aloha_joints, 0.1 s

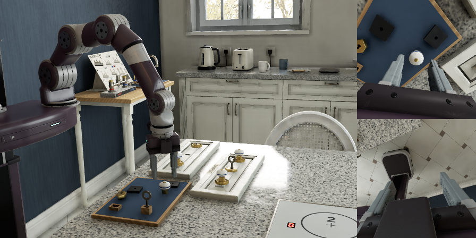R joints 30 -4 11 127 0 46 -30, 288 -319 285, 0 0 -100, 0 -100 0, 94. L joints -4 42 25 79 -1 33 -41, 502 157 75, -1 1 -100, 71 70 0, 50. Torso joints 786. Base. Camera 1188 -900 551, -50 84 -24, 86 50 -3
[-0.075, 0.732, 0.443, 1.387, -0.011, 0.584, -0.710, 0.54, 0.521, -0.077, 0.199, 2.210, 0.000, 0.809, -0.521, 1.00, 0.786, 0.000, 0.000, 0.000]

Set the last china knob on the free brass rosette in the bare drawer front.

[-0.075, 0.759, 0.446, 1.371, -0.008, 0.570, -0.712, 0.54, 0.520, -0.076, 0.199, 2.208, 0.000, 0.810, -0.520, 1.00, 0.786, 0.000, 0.000, 0.000]
